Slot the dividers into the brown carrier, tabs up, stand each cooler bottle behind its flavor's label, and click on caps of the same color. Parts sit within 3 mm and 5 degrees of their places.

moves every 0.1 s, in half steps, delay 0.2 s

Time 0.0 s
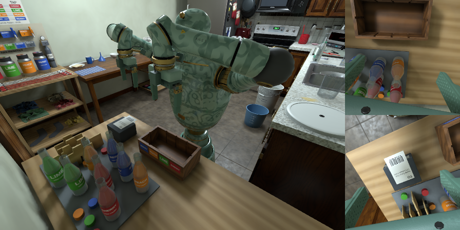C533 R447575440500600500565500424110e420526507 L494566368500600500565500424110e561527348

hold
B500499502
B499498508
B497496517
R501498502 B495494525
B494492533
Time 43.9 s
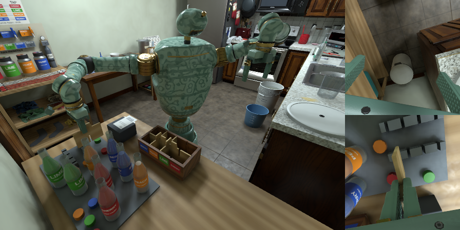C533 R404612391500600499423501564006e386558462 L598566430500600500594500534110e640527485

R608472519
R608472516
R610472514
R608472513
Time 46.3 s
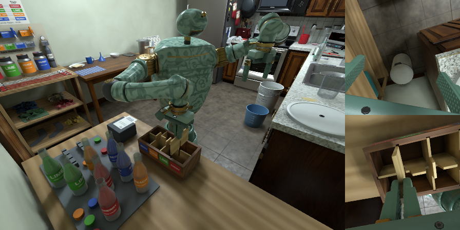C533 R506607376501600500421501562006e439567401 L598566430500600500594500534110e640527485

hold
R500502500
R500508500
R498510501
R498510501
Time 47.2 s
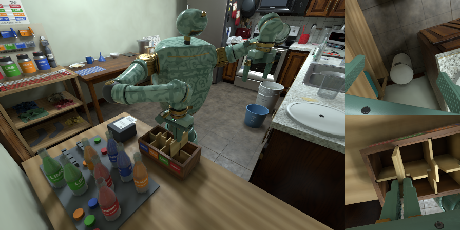C533 R506611375501600500421501562006e439569401 L598566430500600500594500534110e640527485

hold
hold
R498510501
R498526501
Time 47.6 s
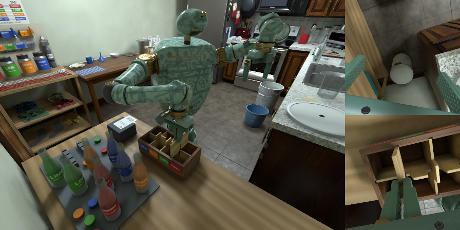C533 R506611376501600500421501562006e439569401 L598566430500600500594500534110e640527485

R498548501
R500560500
R500562500
R498556501
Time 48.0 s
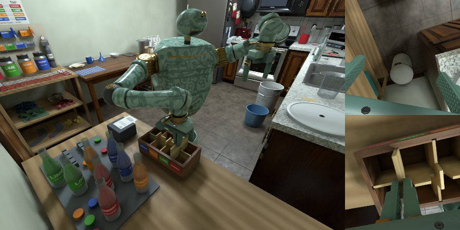C533 R506619375501600500421501562006e439572402 L598566430500600500594500534110e640527485

R500540503
R500524503
hold
R500502500
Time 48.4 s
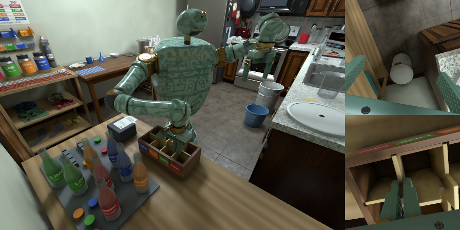C533 R506629375501600500421501562006e439579403 L598566430500600500594500534110e640527485

hold
hold
R500500500
hold
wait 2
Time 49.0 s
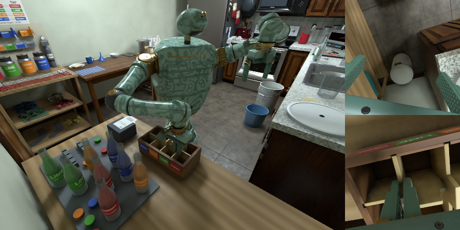C533 R507630375501600500422501562006e439579403 L598566430500600500594500534110e640527485

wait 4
R500500500500500500521
hold
R498502501
hold
R498496501
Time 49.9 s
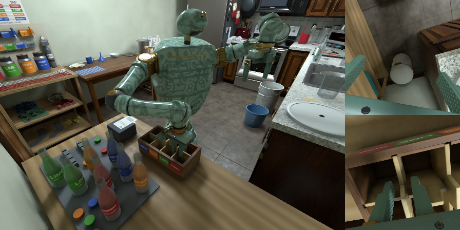C533 R507630375501600500421500562027e439579403 L598566430500600500594500534110e640527485

R500482500
R497462500
R483436496
R465420490500500500522
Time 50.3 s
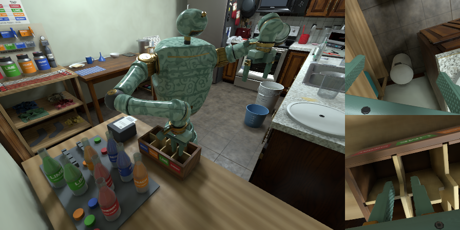C533 R506626375501600500421501562027e439577403 L598566429500600500594500534110e640527485

R442422481
R422432477500500500500
R411444473
R407452471
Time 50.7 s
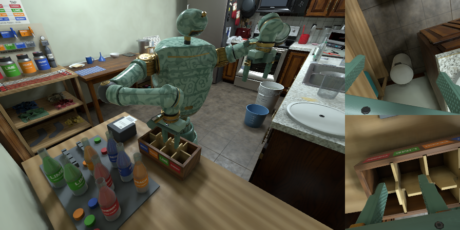C533 R497612372501600500421501562049e433570404 L598566430500600500594500534110e640527485

R405456468
R405460468
R403464470
R404468471
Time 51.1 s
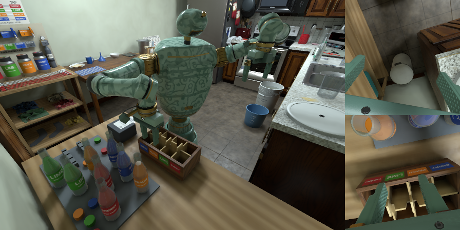C533 R477602366501600500421501562049e422563409 L598566430500600500594500534110e640527485

R414474473
R428478477
R452484483
R472490492
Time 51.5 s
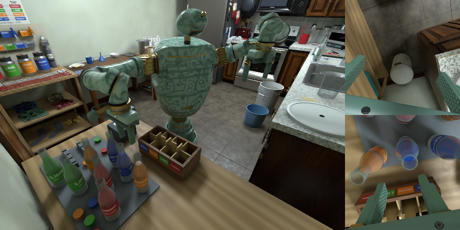C533 R458596359501600500421501562049e414558415 L598566430500600500594500534110e640527485

R487496498
hold
hold
R500502500
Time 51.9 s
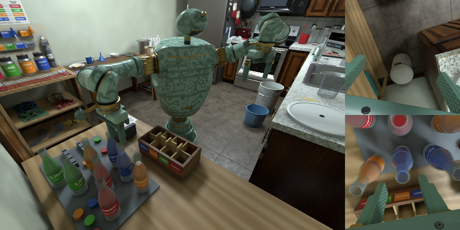C533 R452594358501600500421501562049e412557416 L598566430500600500594500534110e640527485

R500516500
R500532500
R500552500
R498562501
R500552503
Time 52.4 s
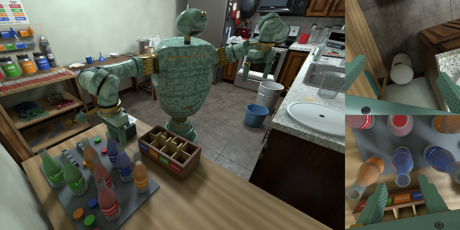C533 R452598357501600500421501562049e412558417 L598566430500600500594500534110e640527485

R500532503
R501514502
hold
hold
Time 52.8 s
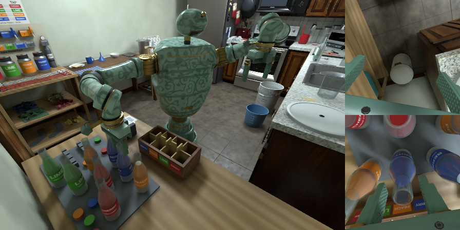C533 R452608357501600500421501562049e411563417 L598566430500600500594500534110e640527485

R500498500500500500460
R498498501500500500460
R498500501500500500470
hold
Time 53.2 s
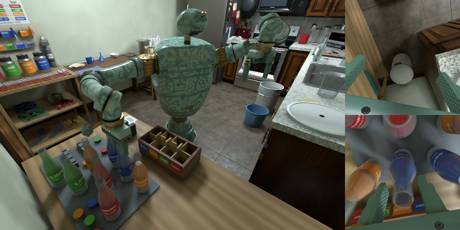C533 R452609357501600500421501562030e411563417 L598566430500600500594500534110e640527485

hold
hold
R501482502
R501460504
R509428513
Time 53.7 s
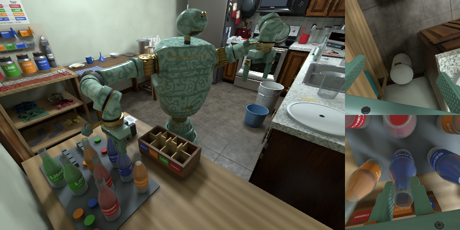C533 R452608358501600500421501562026e411563417 L598566429500600500594500534110e640527485

R517406530
R532404549
R541416567
R549436582
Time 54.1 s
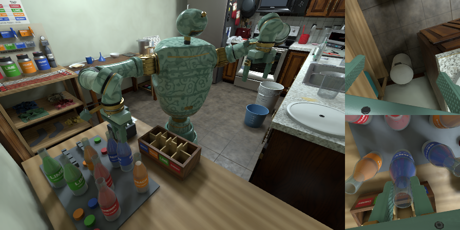C533 R455594362500600500421500562026e411558417 L598566429500600500594500534110e640527485

R554452591
R556464597
R557472598
R557478598
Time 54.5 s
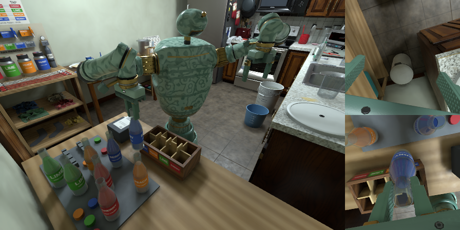C533 R465582379500600499421501562026e410553419 L598566429500600500594500534110e640527485

R557482598
R551490591
R542498577
R530506553
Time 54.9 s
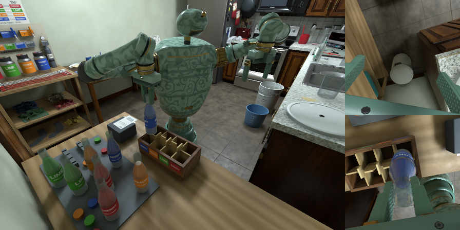C533 R477578400500600499421501562026e412553417 L598566430500600500594500534110e640527485

R517510530
R506506513
R501500504
hold
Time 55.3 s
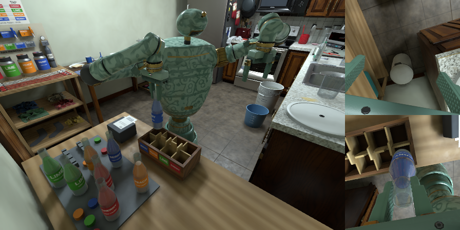C533 R482580409500600500421500562026e416554414 L598566429500600500594500534110e640527485

hold
R500508503
R498522501
R499532498
R497536500
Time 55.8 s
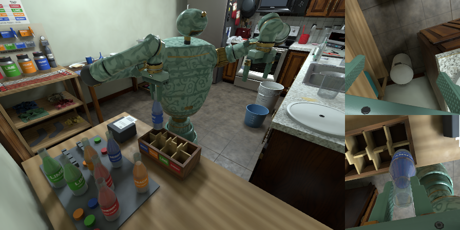C533 R482582409500600500421500562026e416555414 L598566430500600500594500534110e640527485

R498540501
R500544503
R500558503
R500568500
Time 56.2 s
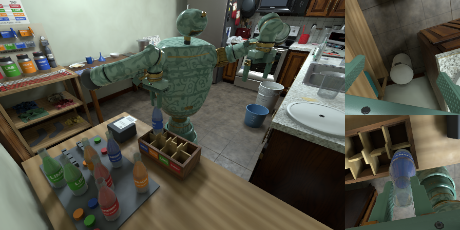C533 R482591409501600500421501562026e414560415 L598566430500600500594500534110e640527485

R498562501
R498548501
R500530503
R500518503
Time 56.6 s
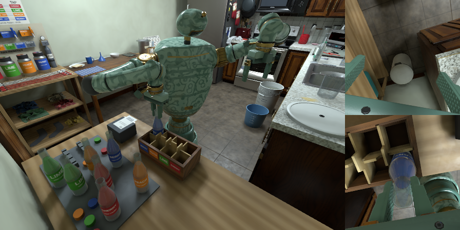C533 R482606409501600500421501562026e412568417 L598566429500600500594500534110e640527485

hold
hold
hold
R500502500500500500523
hold
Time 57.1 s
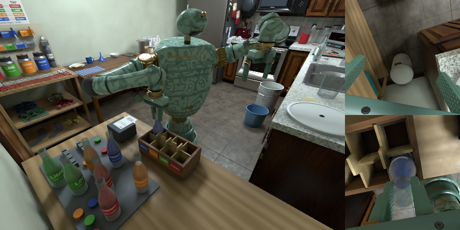C533 R482608409501600500421501562026e411569417 L598566430500600500594500534110e640527485

hold
hold
R500490503
R500474503
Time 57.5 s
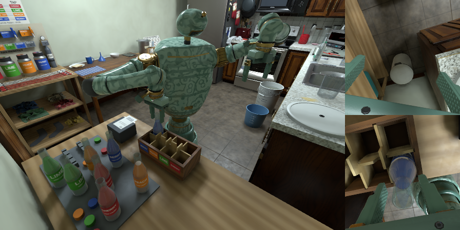C533 R482609409501600500421501562049e411569417 L598566430500600500594500534110e640527485

R500448500
R497420497
R491402489
R481398477498500501500
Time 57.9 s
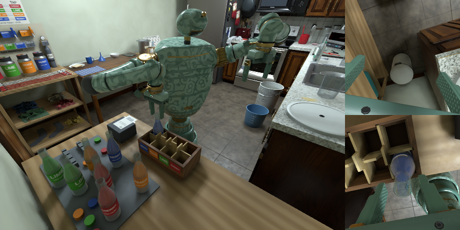C533 R482601409501600500421501562049e412567417 L598566430500600500594500534110e640527485

R462422459498498504500
R440462438497498503500
R421494428495496504500
R409508433495496504500
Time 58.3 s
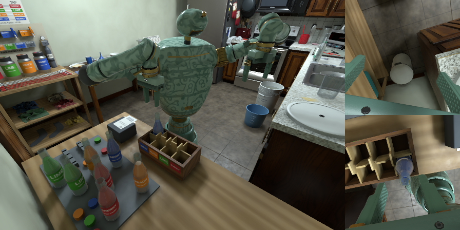C533 R476583402500600498421501561049e412556417 L598566430500600500594500534110e640527485

R406512439494498505500
R403514441494498505500
R400516444494496505500
R398516448494496505500
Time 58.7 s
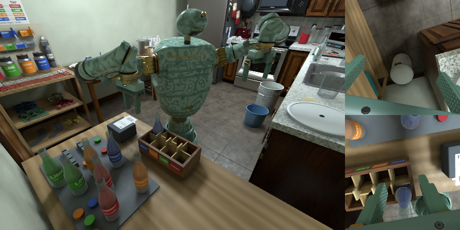C533 R458584388498600495419501559049e403556426 L598566430500600500594500534110e640527485

R396514449492498506500
R398514448492498506500
R399516449494496505500
R398516451494496505500
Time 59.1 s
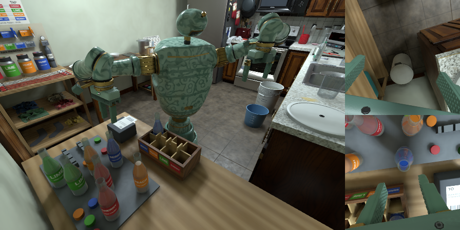C533 R436587377495600491418501557049e397558434 L598566430500600500594500534110e640527485

R395516453494498505500
R396514452494498505500
R396514452494496505500
R396516452492496506500
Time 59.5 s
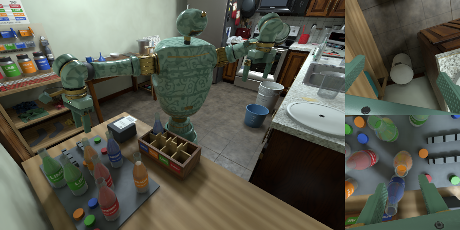C533 R415590366493599488417501555049e395559437 L598566430500600500594500534110e640527485

R403516457492498506500
R414512463494498505500
R433508470495498504500
R456506479
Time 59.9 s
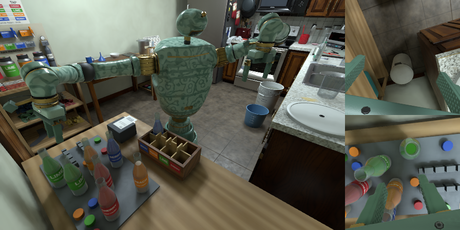C533 R395593356491598484416502554049e396559435 L598566430500600500594500534110e640527485

R475504490
hold
hold
R498500501498500501500
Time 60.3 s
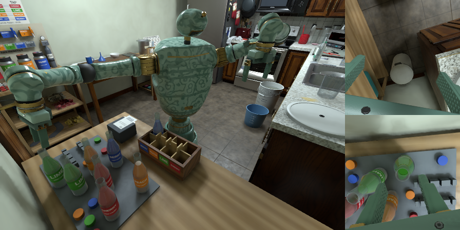C533 R386594352491598482415502553049e398559432 L598566430500600500594500534110e640527485

hold
hold
R497514497
R496532493
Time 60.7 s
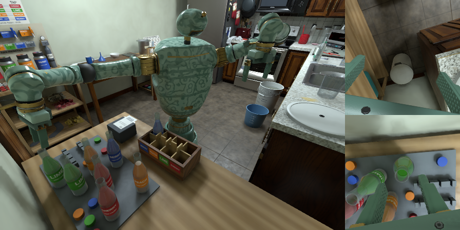C533 R386595352490598481415501553049e398559432 L598566430500600500594500534110e640527485

R494552490
R494560490
R494550492
R495532497
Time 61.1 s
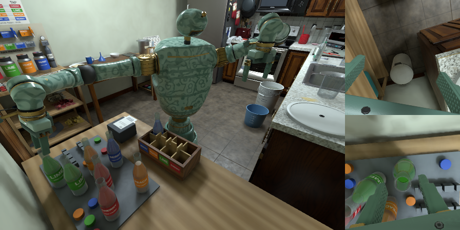C533 R385603350490598482415501553049e399560432 L598566430500600500594500534110e640527485

R497514500
hold
hold
R500498500500500500460
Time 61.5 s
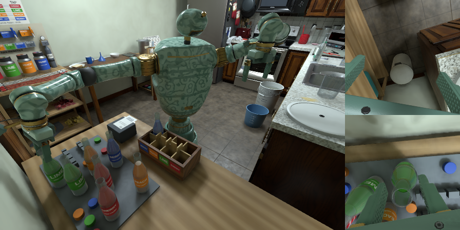C533 R385609349490598482415502553049e399562431 L598566430500600500594500534110e640527485

R500498500500500500460
R500498500500500500460
R498500501498500501490
R498500501498500501490
R498500501500500500490
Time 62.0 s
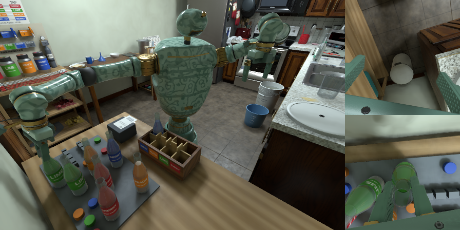C533 R385609349490598482415502553026e399562431 L598566430500600500594500534110e640527485

hold
hold
hold
hold
